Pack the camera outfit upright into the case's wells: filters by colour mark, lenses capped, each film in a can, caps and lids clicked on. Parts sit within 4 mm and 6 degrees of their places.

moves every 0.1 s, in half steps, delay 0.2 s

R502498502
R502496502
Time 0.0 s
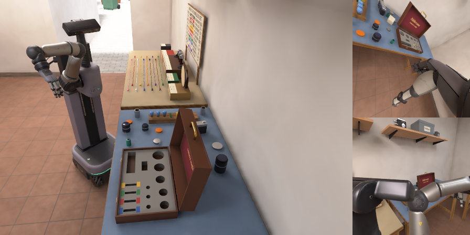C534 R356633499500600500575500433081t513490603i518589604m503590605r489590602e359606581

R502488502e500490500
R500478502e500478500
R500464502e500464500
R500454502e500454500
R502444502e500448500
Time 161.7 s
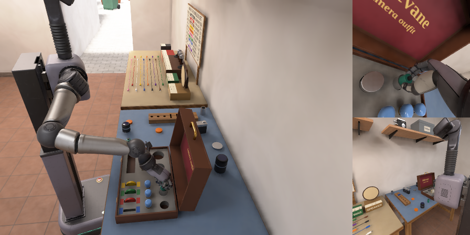C534 R496680396504600503592498460018t512524604i520555605m506555605r491536547e399623401

hold
hold
Rt501505499i499497499m500498499
Rt499500500i500499500m500499500
R500496502t500499500i500501500m500502500
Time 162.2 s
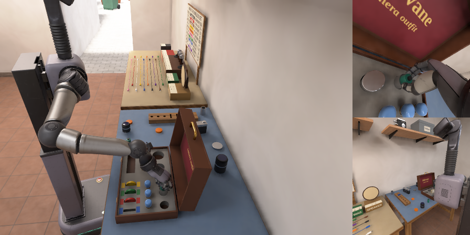C534 R496681396502600503592500460018t512524604i520555605m506555605r491536547e400622401

Rt500498500i500503500m500503500
Rt500497500i500504500m500504500
Rt500495500i500505500m500505500r500499502
Rm500504500r500499504
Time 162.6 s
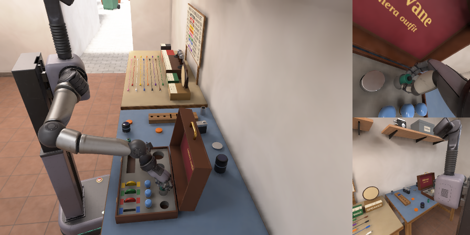C534 R496681396502600503592499460022t512522605i520557606m506557605r491536547e400622401

Rr500498505
Rr500499505
Rr500500504
R500492502r500500503
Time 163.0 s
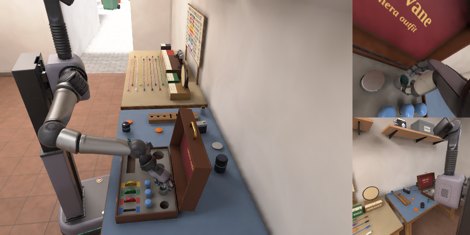C534 R496681396502600503592499460032t512517605i520562606m506561605r491534551e399622401

R500484502
R500474502
R499468510t501496500i500503500m499504500
R495468542502510500500t501488500i500511500m499511500
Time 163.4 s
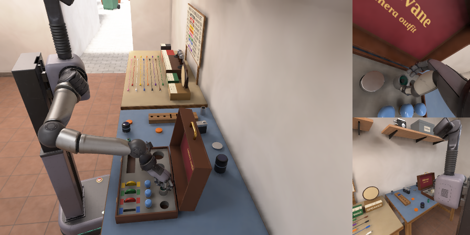C534 R496680396502600503592499460032t512517605i520562606m506562605r491534555e399622401

R489474581502520500500
R485478617504530501500m500507500
R482482633504534501500t500497500
R484486639504534499500
